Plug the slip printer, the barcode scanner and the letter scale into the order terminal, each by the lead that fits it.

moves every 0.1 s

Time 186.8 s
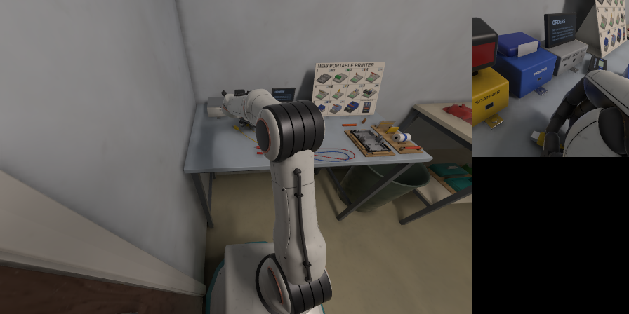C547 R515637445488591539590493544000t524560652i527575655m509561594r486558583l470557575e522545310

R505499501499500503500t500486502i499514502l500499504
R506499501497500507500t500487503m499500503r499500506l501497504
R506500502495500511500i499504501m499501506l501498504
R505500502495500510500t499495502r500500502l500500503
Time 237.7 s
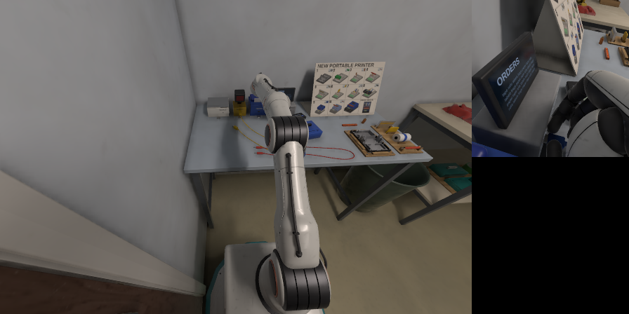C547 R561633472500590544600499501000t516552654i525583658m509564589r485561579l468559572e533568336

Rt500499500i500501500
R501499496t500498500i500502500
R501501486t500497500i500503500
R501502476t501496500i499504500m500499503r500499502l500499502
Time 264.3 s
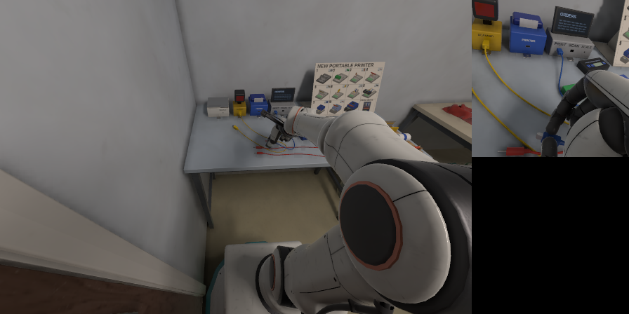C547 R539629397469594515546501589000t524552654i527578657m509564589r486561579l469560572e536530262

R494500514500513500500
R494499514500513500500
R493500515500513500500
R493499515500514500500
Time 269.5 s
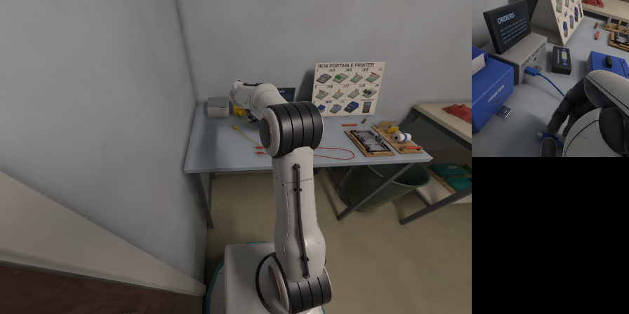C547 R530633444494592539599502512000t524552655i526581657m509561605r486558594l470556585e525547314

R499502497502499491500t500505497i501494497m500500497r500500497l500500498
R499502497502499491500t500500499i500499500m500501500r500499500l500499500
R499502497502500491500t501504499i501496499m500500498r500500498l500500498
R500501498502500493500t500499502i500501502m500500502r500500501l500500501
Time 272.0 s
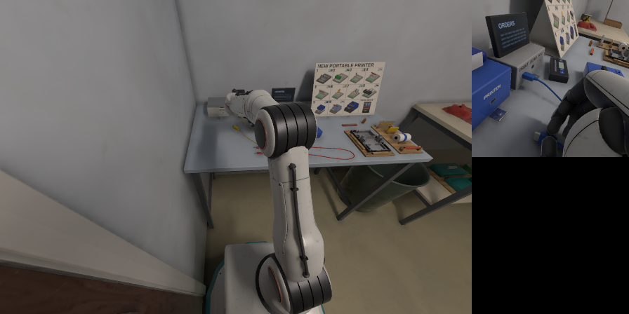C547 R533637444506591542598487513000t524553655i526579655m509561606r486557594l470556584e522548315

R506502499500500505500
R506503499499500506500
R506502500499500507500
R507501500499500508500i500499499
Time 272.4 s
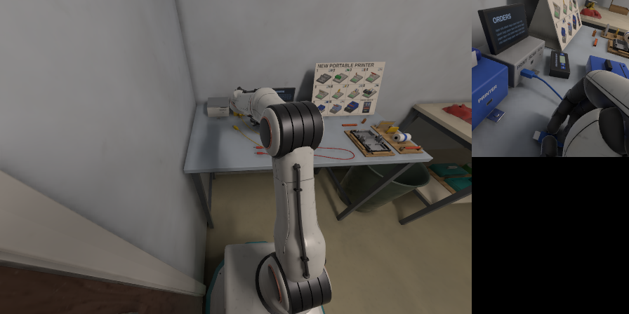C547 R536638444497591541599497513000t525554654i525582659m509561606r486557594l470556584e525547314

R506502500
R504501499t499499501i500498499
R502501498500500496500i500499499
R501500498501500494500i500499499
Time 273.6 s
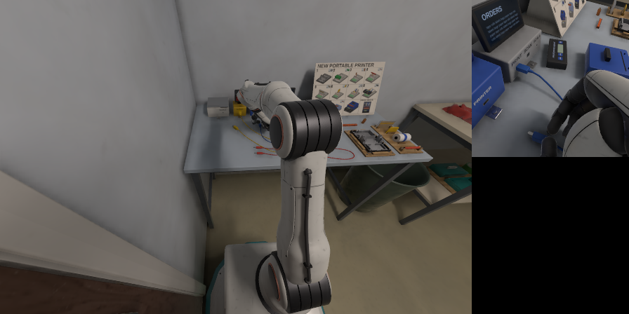C547 R533633440482590539598514513000t524553655i526581657m509561606r486557594l470556584e528543309

hold
R501499499
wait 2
R499500500500500496500
R498501501500500493500
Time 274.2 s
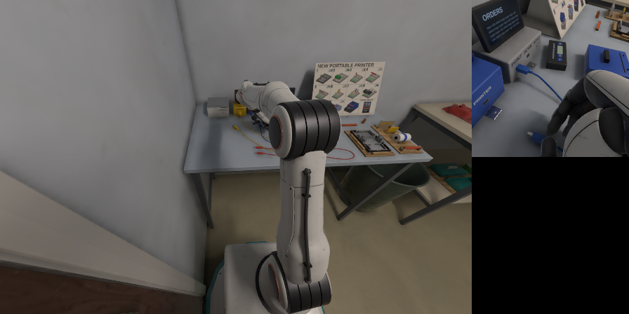C547 R533633440484591539598512513000t524553655i526581657m509561606r486557594l470556584e528544309

R496501503501500491500
R496501503502500491500
R497502503502500491500
R497501502501500491500
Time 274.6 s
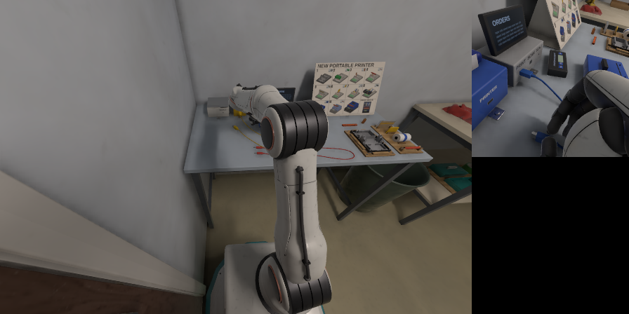C547 R533634442498591541599497513000t524553655i526581657m509561606r486557594l470556584e525545311

R497501503501500490500
R497501503502500491500
R498501501501500495500
R500502500
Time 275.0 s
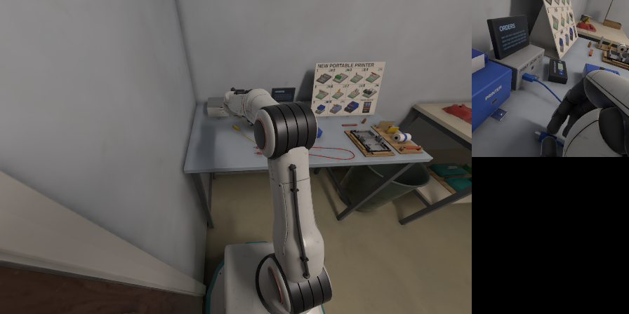C547 R532635443507591542598487513000t524553655i526581657m509561606r486557594l470556584e522548314

hold
R501501499
hold
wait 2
R500500499
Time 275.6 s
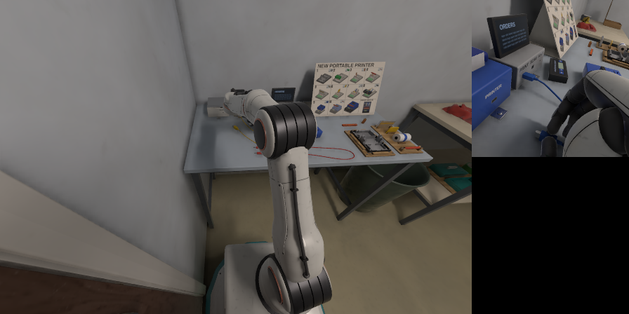C547 R532636443507591541598487513000t524553655i526581657m509561606r486557594l470556584e522548314

R500502499
R500503499
R501502499
R501502499
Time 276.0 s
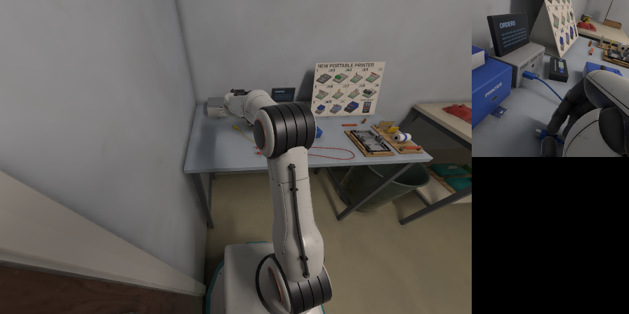C547 R532636443507591542598487513000t524553655i526580656m509561606r486557594l470556584e522548314

hold
hold
R503501500
R505502500i500500501
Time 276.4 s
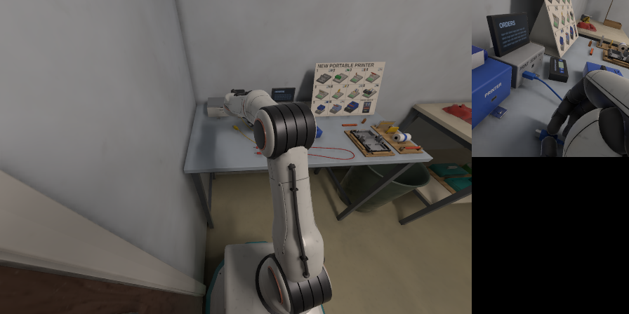C547 R533637443507591542598487513000t524553655i526579656m509561605r486557594l470556584e522548315

R507502500
R507501500
R507502500500500501500i499503503
R507502500500500503500
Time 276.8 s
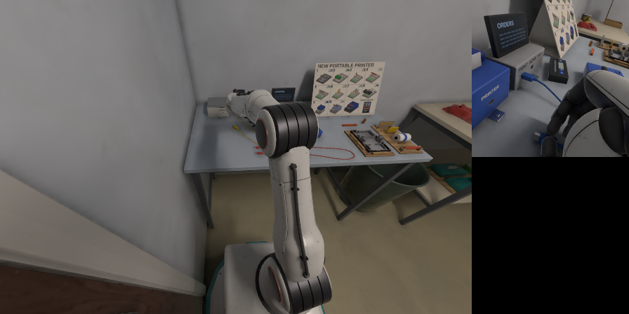C547 R535637444506591542598488513000t524553655i526578655m509561605r486557594l470556584e523548315

R507502499500501505500i499504503
R507503500499500506500
R506503500499500507500
R507502499499500508500
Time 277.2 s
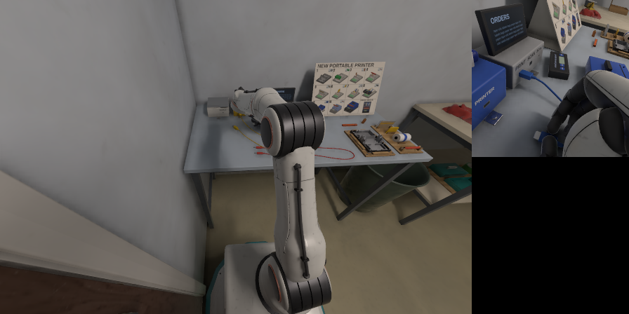C547 R537638444498591541599497513000t525554654i525582658m509561606r486557594l470556584e525547314

R506502499i500499499
R504501499t499499501i500498499
R502502499500500495500i500498499
R500501498501500488500t498499501
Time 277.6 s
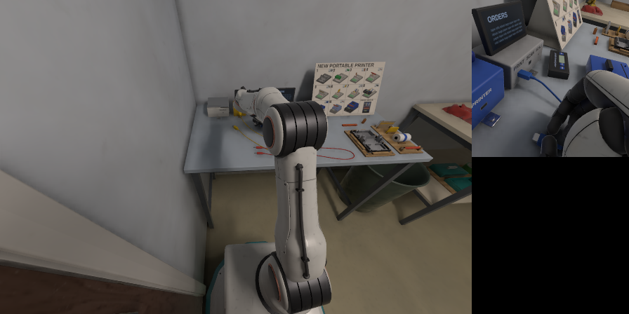C547 R538638444499591540599495513000t525554654i526581657m509561605r486557594l470556584e526547314

R499501498502500484500
R498501499503500483500
R499501499502501489500
Rt498498502
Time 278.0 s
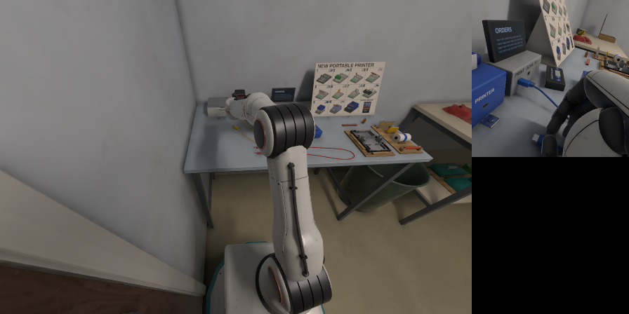C547 R538637444516589543597477512000t525555654i526581657m509561605r486557594l470556584e522549316

hold
R501501499500500499500t498497502
hold
R501502499t498497502
Rt499500501i501496499
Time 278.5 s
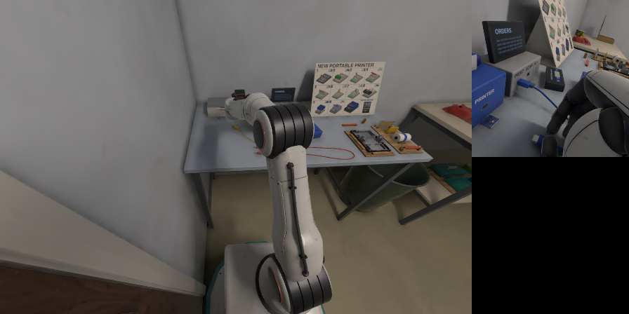C547 R538637444516589543596476512000t525554654i526581657m509561605r486557594l470556584e522549316

R500502498t500503501i501494500
R498502498t500503501
R499502498500500502500t499503501i500497500
R500502499499500506500t499500500i500497498
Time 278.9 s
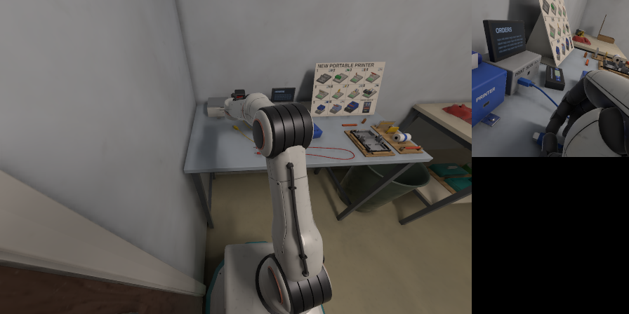C547 R537637444515589543597478512000t525558654i526576658m509561605r486557594l470556584e522549316

R503502499498500512500t500506497i502490495m500501497r500500497l500500498
R505503499498500516500t501513493i503483490m500499495r500500496l500500496
R506502499498500517500t502519489i504479486m500500495r500500496l501500496
R506502499498500516500m500500495r500500496l501501496
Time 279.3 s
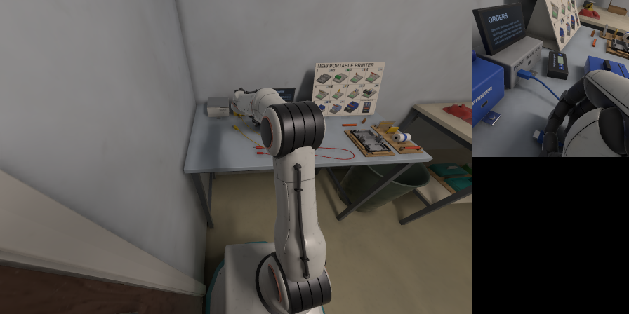C547 R537638444500591541599495512000t526559653i528573656m509561601r486557591l470556581e526547314

R504502499499499510500m500500495r500500496l501501496
Ri503481488m500500496r500501496
R501502499500500501500m500500496r500501496l500501497
Rt503519490m500500496r500501496l500501497
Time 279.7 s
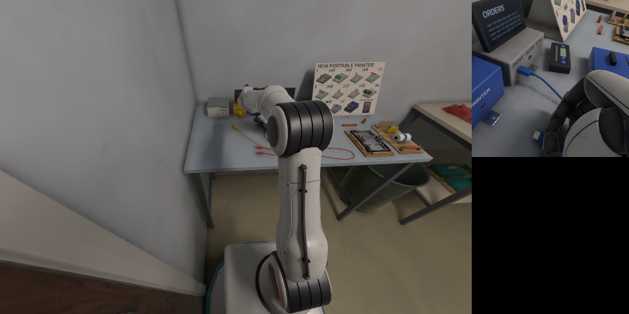C547 R538638444488591540599507513000t525559653i527573656m509561595r486557586l470557577e528546313

Rm500500496r499501496l500501497
R500502498t503518490
R497501499499501501500t502512493i502488492m500500502r500500501l501500501
R495501499t501499499i500502498m500497505r500500505l500499505
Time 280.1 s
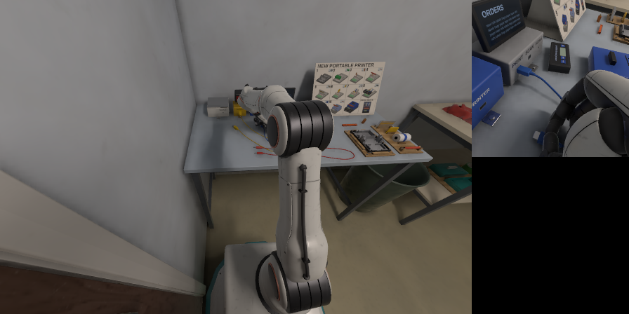C547 R537638444488591539599508512000t525559653i528573656m509561592r486558582l470558574e528546313

R494501499500501499500t499490502i498511501m499500512r500499511l501496507
R494500498501501495500t499489502i497512501m499502511l501498508
R494501498501500490500t499492502i498510502r500500506l500500505
R494502499502500486500i498507502m500501503l500500502
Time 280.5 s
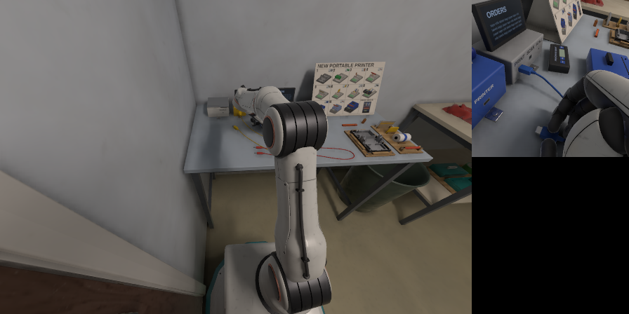C547 R535638443495592540599500512003t524549654i526584655m509562604r486557593l470555583e526547314

R497502499502500490500i498505502l500500501
Ri498504502
hold
hold
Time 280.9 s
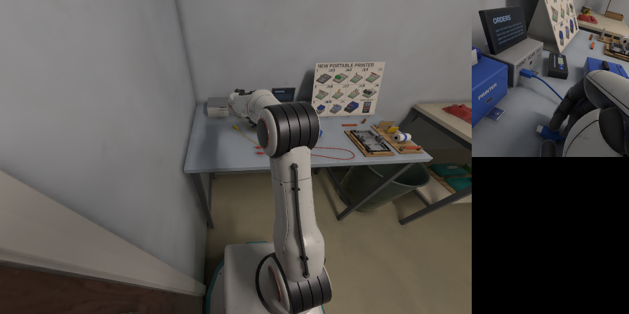C547 R535638443503591542599491512005t524548654i525586656m509562606r486557594l470555584e524548315

R501502499500501496500t500502500i499500502
R501502499500501493500i500500501
R501502500501500495500t501506498i501496499m500500497r500500497l501501498
R502502500t502510495i502491496m500499495r500500496l501501496
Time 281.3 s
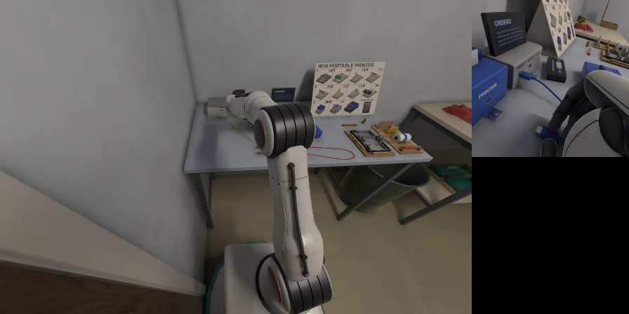C547 R535638443509590542598485511001t524551654i526585655m509562605r486557593l470556584e522549316

Rt501511495i501490496r500500496
R501500499500500500500t501507498m500500495r500500496l501501496
Rt499492504i499506504m500500503r500500503l500500503
R502499499t499491504i499506504m500502505r500500503l500499502
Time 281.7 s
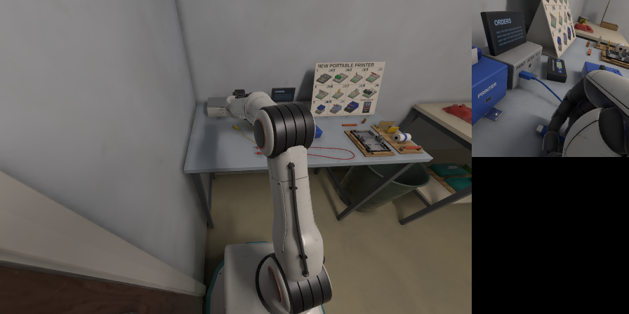C547 R535639443509590542598485511000t525558652i527578653m509561600r486557589l470557580e522549316

Ri499506504l500499502
Ri499504503m500500503r500500502l500500502
hold
Ri499504503l500500502
hold
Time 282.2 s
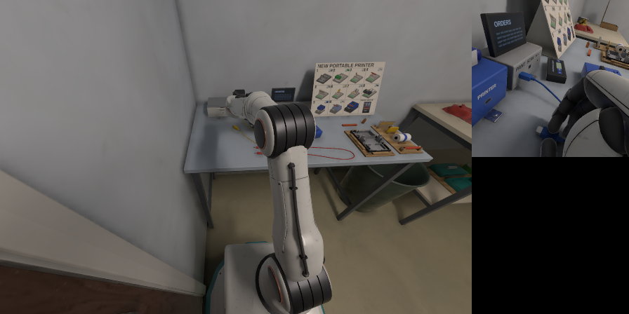C547 R536638444509590542598485511001t524550654i526582656m509561606r486557593l470556584e522549316

Ri498504503
R502502500i498504503
R504502500
R506502500
R507502499i498504503
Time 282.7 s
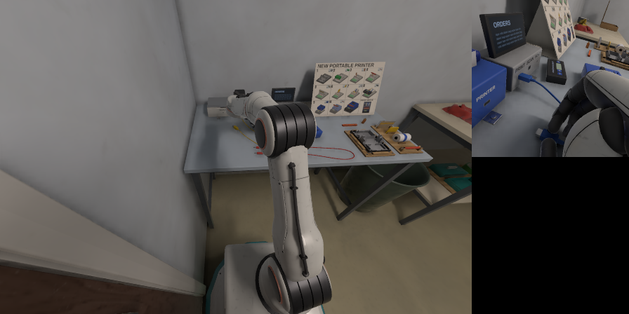C547 R537638444509590542598484511001t524550654i526583656m509561606r486557593l470556584e523549316

R506503499
Ri498505504
R503503499499500505500
R503503498498500512500
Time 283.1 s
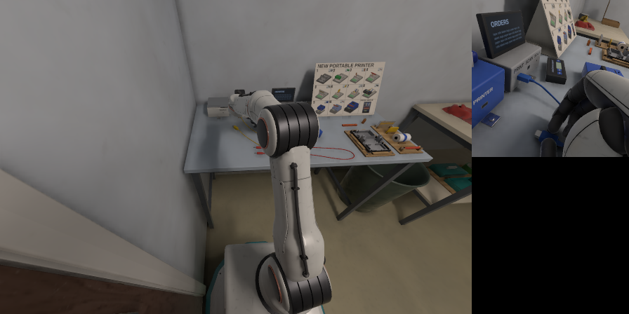C547 R538638444505591542599489511001t524550654i526583656m509561606r486557594l470556584e524548315

R504503498498500513500
hold
hold
hold
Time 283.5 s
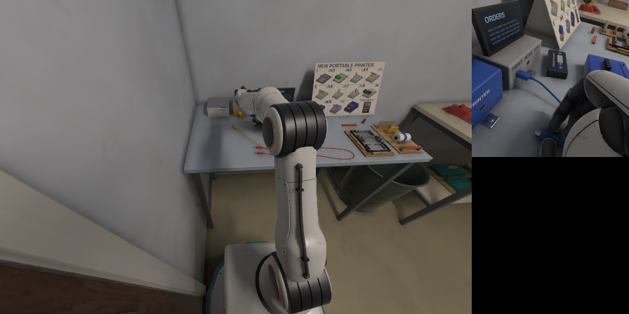C547 R538638444497591541599498511002t524550654i525586658m509561606r486557594l470556584e526547314

Ri499502502
Ri501497498
R500498499501500495500i501496497
R500499500502500488500
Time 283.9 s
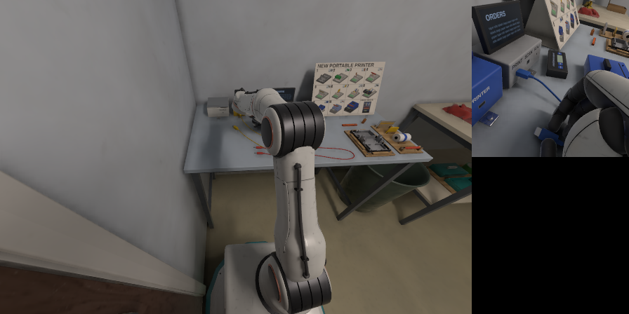C547 R538639444502591541599493512002t524550655i525585658m509561606r486557594l470556584e526547314

R500500500502500488500
R500501500
R501500499500500504500i500499499
R502500499498500512500i500498499
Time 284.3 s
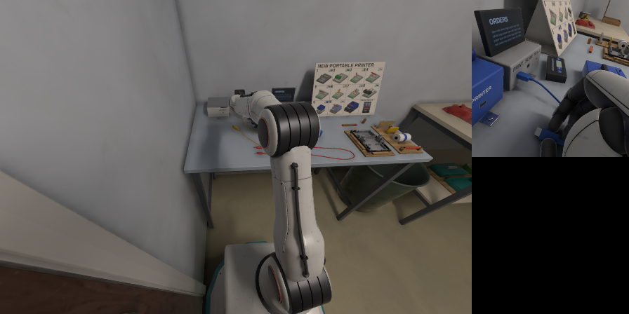C547 R538639444506591542599488511002t525550654i525585657m509561606r486557594l470556584e524548315

R503499499498500512500t500499500i500499499
Rt500501499i500497499m500500499
Rt500504498i500496498m500500496r500500496l501501497
Rm500499495
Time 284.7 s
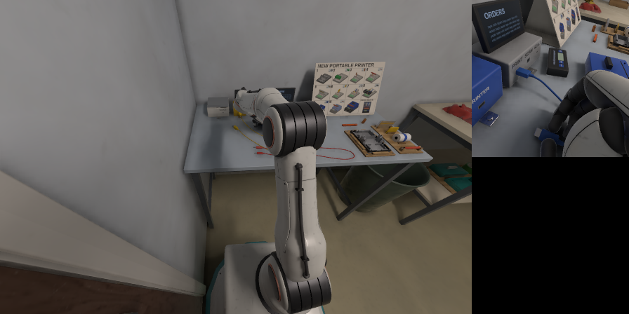C547 R538639444497592540599499512001t525550654i525583656m509561603r486557591l470556582e526547314

Rm500500495r500500496l501501496
R501499499500500501500m500500495r500500496l500500497
R501499499500500502500t500502500i500499500m500500495r500500496l500500497
Rm500501497r499501497l500501497
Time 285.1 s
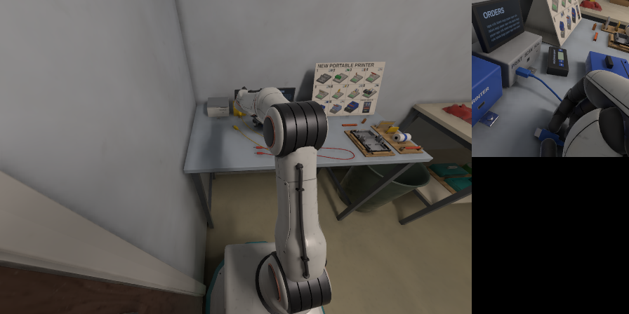C547 R538639444495592540599500512001t524550654i525583656m509561597r486557587l470557579e527547314

Rt500502499r499502498
hold
R500500499m500500501r500501500l501499500
R500502499
